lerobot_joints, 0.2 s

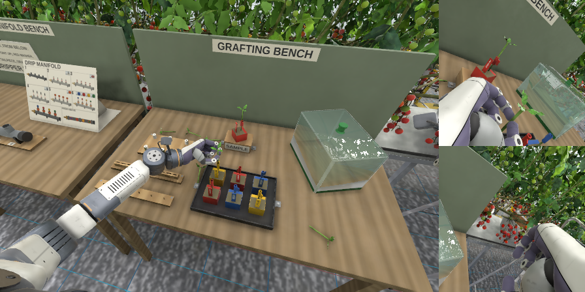R joints 65 72 -55 127 31 -89 74, 550 -376 344, 35 -19 -92, 81 -43 40, 16, tips 17 25 107, 17 69 108, 6 43 74, -10 40 66, -22 39 60. L joints 20 38 -29 87 115 -33 2, 587 135 142, 0 -96 -26, -100 1 -4, 0, tips 18 -37 106, 19 -53 107, 6 -44 68, -10 -41 61, -21 -40 55. Torso joints 771. Base. Head 15 45. Camera 129 21 665, 68 18 -71, 26 -97 0
{"right_j1.pos": 64.6, "right_j2.pos": 71.7, "right_j3.pos": -55.3, "right_j4.pos": 126.8, "right_j5.pos": 30.8, "right_j6.pos": -89.0, "right_j7.pos": 74.2, "right_grip.pos": 16, "right_thumb_x.pos": 17.2, "right_thumb_y.pos": 25.2, "right_thumb_z.pos": 106.7, "right_index_x.pos": 17.0, "right_index_y.pos": 68.6, "right_index_z.pos": 108.1, "right_middle_x.pos": 6.0, "right_middle_y.pos": 43.4, "right_middle_z.pos": 73.8, "right_ring_x.pos": -10.0, "right_ring_y.pos": 40.4, "right_ring_z.pos": 66.2, "right_little_x.pos": -21.7, "right_little_y.pos": 39.1, "right_little_z.pos": 59.8, "left_j1.pos": 19.8, "left_j2.pos": 38.0, "left_j3.pos": -29.3, "left_j4.pos": 86.6, "left_j5.pos": 115.3, "left_j6.pos": -32.9, "left_j7.pos": 1.9, "left_grip.pos": 0, "left_thumb_x.pos": 17.7, "left_thumb_y.pos": -36.7, "left_thumb_z.pos": 105.9, "left_index_x.pos": 19.0, "left_index_y.pos": -53.2, "left_index_z.pos": 107.3, "left_middle_x.pos": 6.3, "left_middle_y.pos": -43.8, "left_middle_z.pos": 68.2, "left_ring_x.pos": -9.5, "left_ring_y.pos": -41.2, "left_ring_z.pos": 61.0, "left_little_x.pos": -21.0, "left_little_y.pos": -40.3, "left_little_z.pos": 54.8, "t1.pos": 771.1, "forward.pos": 0.0, "left.pos": 0.0, "turn_left.pos": 0.0, "pan.pos": 14.8, "tilt.pos": 44.9}

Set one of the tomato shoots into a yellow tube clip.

{"right_j1.pos": 64.6, "right_j2.pos": 71.6, "right_j3.pos": -55.3, "right_j4.pos": 126.8, "right_j5.pos": 30.8, "right_j6.pos": -89.0, "right_j7.pos": 74.2, "right_grip.pos": 17, "right_thumb_x.pos": 17.1, "right_thumb_y.pos": 25.3, "right_thumb_z.pos": 106.7, "right_index_x.pos": 16.7, "right_index_y.pos": 68.3, "right_index_z.pos": 108.0, "right_middle_x.pos": 6.0, "right_middle_y.pos": 43.4, "right_middle_z.pos": 73.9, "right_ring_x.pos": -10.0, "right_ring_y.pos": 40.4, "right_ring_z.pos": 66.3, "right_little_x.pos": -21.4, "right_little_y.pos": 39.1, "right_little_z.pos": 59.8, "left_j1.pos": 19.6, "left_j2.pos": 37.8, "left_j3.pos": -29.1, "left_j4.pos": 86.4, "left_j5.pos": 115.4, "left_j6.pos": -33.0, "left_j7.pos": 1.5, "left_grip.pos": 0, "left_thumb_x.pos": 17.4, "left_thumb_y.pos": -38.0, "left_thumb_z.pos": 105.3, "left_index_x.pos": 18.8, "left_index_y.pos": -52.2, "left_index_z.pos": 106.8, "left_middle_x.pos": 6.2, "left_middle_y.pos": -43.7, "left_middle_z.pos": 68.7, "left_ring_x.pos": -9.6, "left_ring_y.pos": -41.3, "left_ring_z.pos": 61.0, "left_little_x.pos": -20.7, "left_little_y.pos": -40.3, "left_little_z.pos": 54.5, "t1.pos": 771.1, "forward.pos": 0.0, "left.pos": 0.1, "turn_left.pos": 0.0, "pan.pos": 14.7, "tilt.pos": 44.9}
